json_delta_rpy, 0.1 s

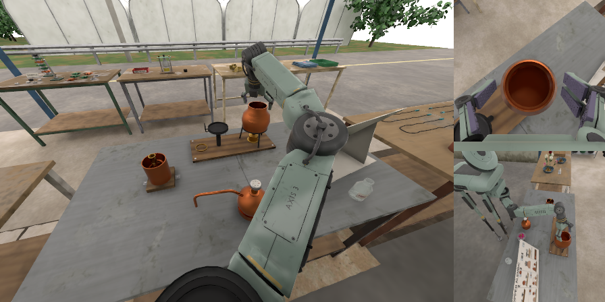R 880 -348 1031, 39 -35 -85, -65 -76 1, 112. Base. Head -15 40. Camera 238 -22 1325, 74 -20 -64, -26 -97 0

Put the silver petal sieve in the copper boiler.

{"arm": {"position": {"x": -8.8, "y": -0.1, "z": 16.9}, "rotation": {"roll": 0.0, "pitch": 0.0, "yaw": -1.0}}}
